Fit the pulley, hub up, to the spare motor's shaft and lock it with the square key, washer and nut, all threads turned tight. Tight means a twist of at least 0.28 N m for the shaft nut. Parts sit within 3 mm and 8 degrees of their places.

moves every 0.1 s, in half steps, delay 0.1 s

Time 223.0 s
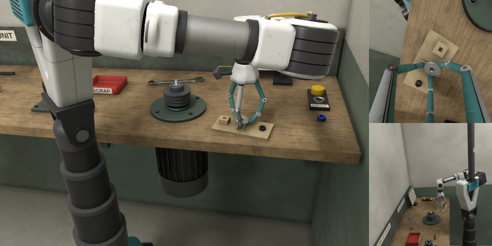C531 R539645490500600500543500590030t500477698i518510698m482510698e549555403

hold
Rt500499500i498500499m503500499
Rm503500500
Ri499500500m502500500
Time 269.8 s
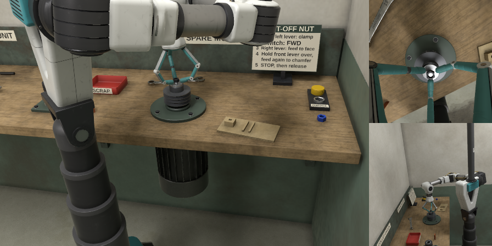C531 R487630527500600501533501406026t500481667i517510667m483510667e537556453

R498498501500350500500
R498498501500350500500
R498496501500350500500
R497496502500348500500
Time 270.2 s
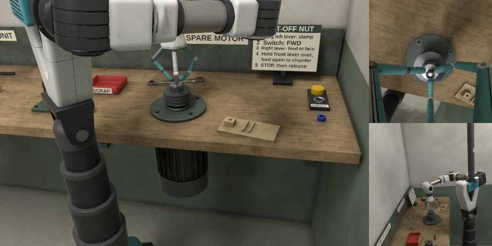C531 R487630527500600501597501475026t500481667i517510667m483510667e537552454

R497498502500348500500
R496498500500348500500
R497498499499350498500
R498496501499350498500
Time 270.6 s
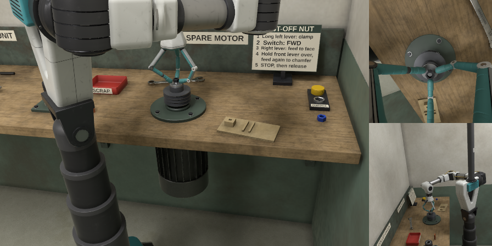C531 R487630527499600500587501549026t500481667i517510667m483510667e537550454

R498498501500358500500t500502500i498499500m502499500
R498498501500396500500t500505500i496498500m504498500
R497498499500440500500i496498500m504498500
R497498499500476500500t500501500i496498500m504498500
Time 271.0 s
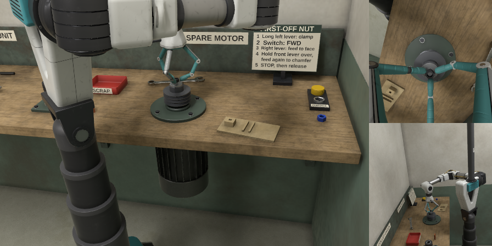C531 R487629527500600500525500597022t500483667i515509667m485509667e537548455

R497498502500498500500i499500500m500499500
R497498502500546500500t500503498i498498498m502498498
R498498501500594500500t500506497i495497497m505497497
R497498499500634500500t500507496i494496496m507497496
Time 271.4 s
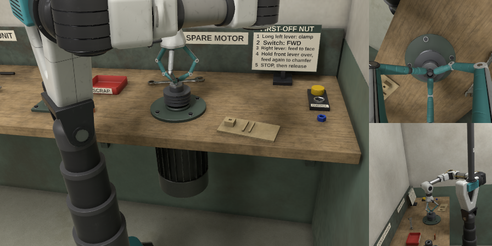C531 R487629527500600500520500598017t500484667i513507667m487507667e537548455

R498498501500648500500t500506497i494497497
R497498502500652500500t500506497i493497497m506496497
R497498502500652500500
R497498502500652500500i494497497e500522493
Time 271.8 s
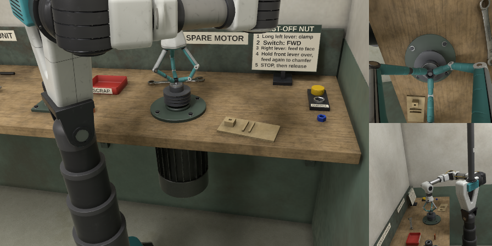C531 R487629527499600500584500554015t500486666i512507666m488507666e537549454

R497498502500654500500
R497498502500654500500
R497498502500654500500
R497498502500652500500
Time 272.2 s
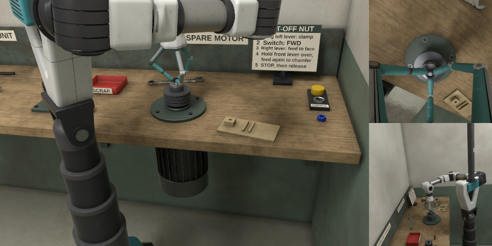C531 R487629527500600501591501458015t500486666i511507667m488507667e537554453

R497498502500652500500
R497498502500652500500
R497498502500654500500
R497498502500654500500
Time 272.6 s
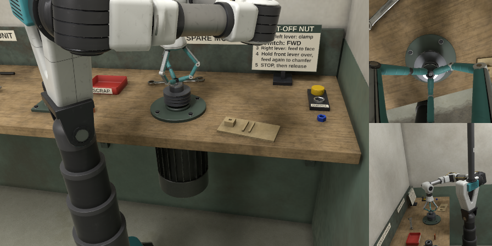C531 R487629527500600501536501407015t500486666i511507667m488507667e537556453

R497498502500654500500
R497498502500652500500
R497498502500652500500
R497498502500652500500
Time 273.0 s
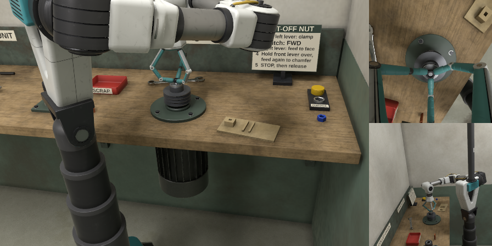C531 R487630527500600501450501413015t500486666i512507667m488507667e536560453

R498498501500654500500
R498498501500654500500
R498498501500654500500
R498498501498652501500
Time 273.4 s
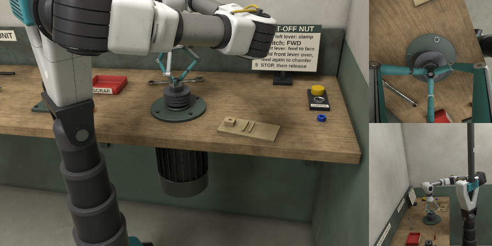C531 R487630527501600501401501483015t500486666i512507667m489507667e535564453

R498498501498644501500
R498498501500604500500
hold
hold
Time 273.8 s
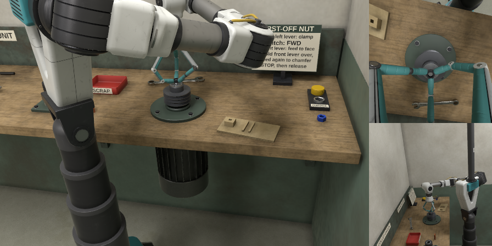C531 R487630527500600500423500564015t500486666i512507667m489507667e533570452

hold
hold
Rt500504498i495497497m504496497
R497498502500496500500t500501499i498499499m502499499
Rt500499500i501500500m499500500
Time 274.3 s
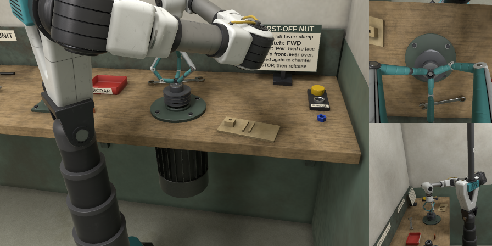C531 R487630527500600500426500567015t500486667i512507667m489507667e533570452

R498498501498486501500t500499500i501501500m499501500
R498498501497448499500t500499500i502501500m498501500
R497498499499402498500t500498500i502501500m498501500
R496498500500366500500t500497500i503501500m497502500
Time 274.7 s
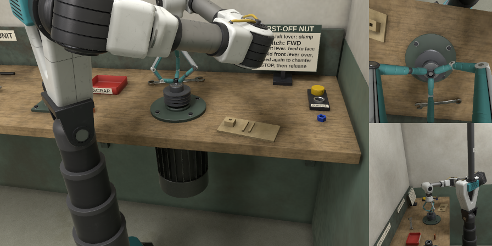C531 R487630527500600499416501554019t500484667i515508667m487508667e533569453

R496498500500352500500i502501500m497502500
R497498499500350500500i501501500
R498498501500350500500t500499500m498500500
R497498499500350500500
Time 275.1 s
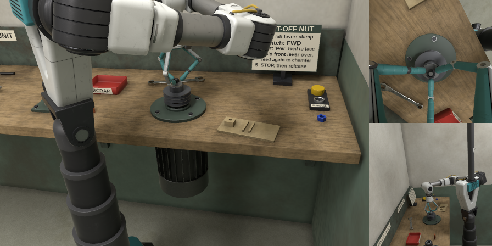C531 R487630527501600500404501473025t500481667i517509667m484510667e534564453

R497498499500348500500
R497498499500348500500
R498498501500348500500
R498498501502348499500
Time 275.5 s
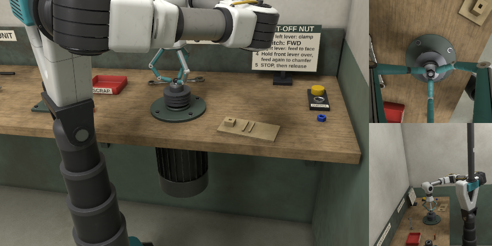C531 R487629527500600500469501405026t500481667i517510667m483510667e536558453

R497498502500348500500
R498498501502348499500
R496500500500350500500
R497498499500350500500
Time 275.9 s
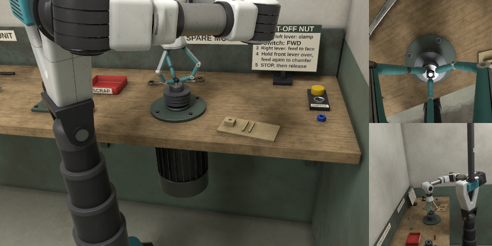C531 R487630527500600501544501410026t500481667i517510667m483510667e537555453

R497498499500350500500
R498498501500348500500
R498498501500348500500
R497498502500348500500
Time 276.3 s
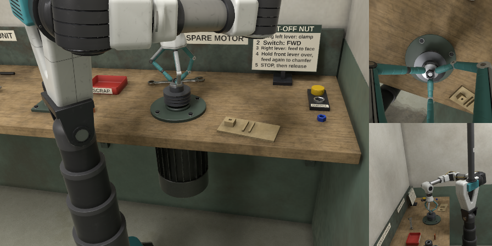C531 R487630527499600500597501476026t500481667i517510667m483510667e537552453

R497498502502348499500
R496498500500348500500
R497498499499348498500
R497498499499350498500
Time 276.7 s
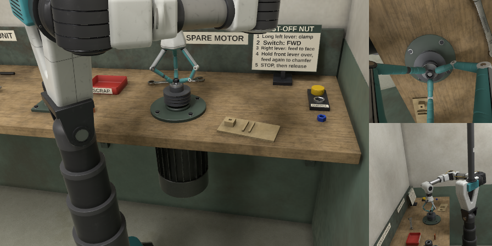C531 R487629527499600500580501560026t500481667i517510667m483510667e537550454

R498500501500356500500t500502500i498499500m502499500
R498498501500396500500t500504500i496498500m504498500
R498498501500440500500t500504501
R497498499500476500500t500504501i496498501m504498501
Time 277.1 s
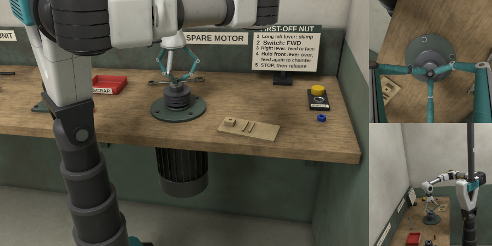C531 R487630527500600500518500598020t500484667i514508667m486508667e537548455

R496498500500498500500t500499500i496498500m504498500
R498498501500546500500t500502498i498499498m501499499
R498500501500596500500t500505497i496497497m503498497
R498500501500634500500t500507496i494496495m506496495
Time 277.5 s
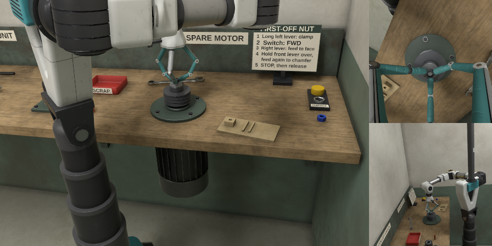C531 R487630527499600500533500594016t500485667i512507667m488507667e537548455

R497498499500648500500t500506497m506496497
R498498501500652500500
R497498502500654500500i494497497
R497498502500654500500
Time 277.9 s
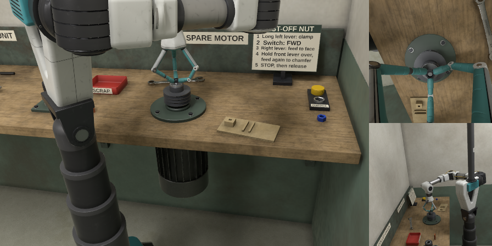C531 R487630527499600500589500546015t500486667i512506666m488507666e537549454

R497498502500654500500
R497498502500654500500e498524497
R497498502500654500500
R497498502500654500500
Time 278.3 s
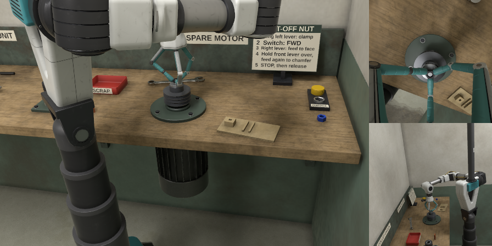C531 R487630527500600501591501460015t500486666i511507667m488507667e537552454

R497498502500652500500
R497498502500652500500
R497498502500654500500
R497498502500654500500
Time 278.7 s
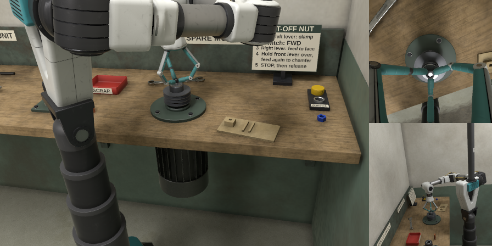C531 R487630527500600501527501404015t500486666i511507667m488507667e537556453

R497498502500654500500
R497498502500654500500
R497498502500654500500
R497498502500654500500
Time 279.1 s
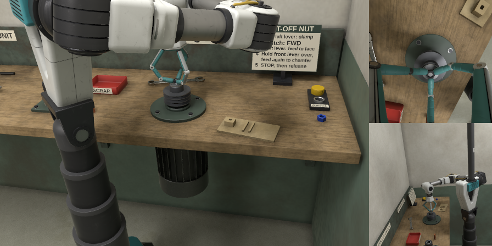C531 R487630527500600501442501419015t500486666i512507667m488507667e536560453

R497498502500654500500
R498498504498654501500
R498498501498652501500
R498498501498652501500t500504499i493496496m505495496
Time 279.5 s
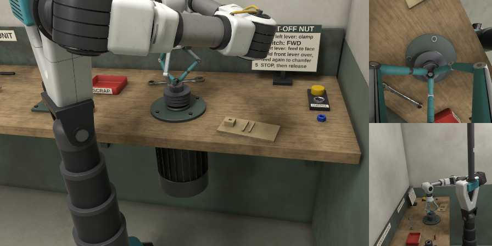C531 R487630527500600500400500494015t500486666i512507667m489507667e535564453

R498498501500644500500
R498498501499604498500
R498498501499558498500
hold
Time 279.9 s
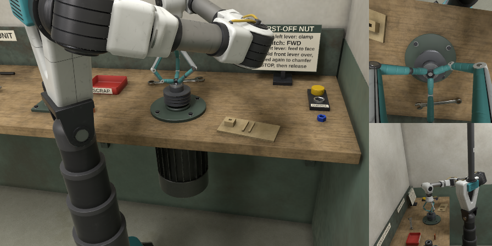C531 R487630527501600500424501565015t500486667i512507667m489507667e533569453

hold
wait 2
R498498501500498500500t500502499i496498498m503498498
R498498501500496500500t500501500i499500500m501500500
R498498501500494500500t500499500i501500500m499500500
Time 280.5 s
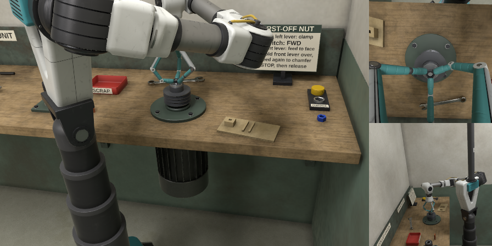C531 R487630527501600500425501567016t500485668i512507667m489507667e533569453

R498498501500486500500t500498500i501501500m498501500
R498498501500446500500t500497500i502501500m498501500
R497498499500402500500t500497500i502501500m497501500
R497498499500368500500t500497500i503501500m497501500
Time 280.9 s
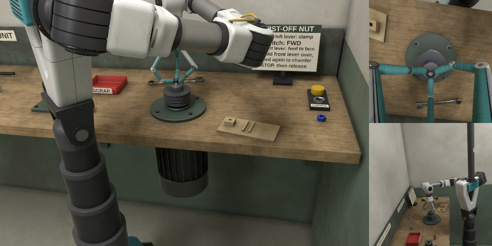C531 R487630527501600500415501553021t500482668i515508668m486508667e533569453

R497498499500354500500m497502500
R496498500500350500500i501501500
R498498501499350498500
R496498500499350498500
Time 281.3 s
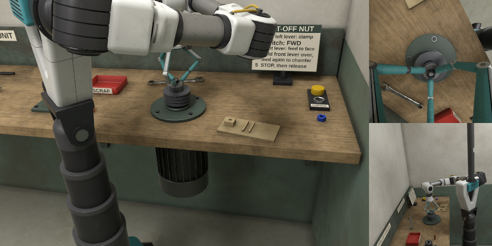C531 R487630527501600501407501463026t500480668i517510668m483510667e535562453

R498498501499350498500
R496498500500348500500
R498498501500348500500
R497500499500348500500
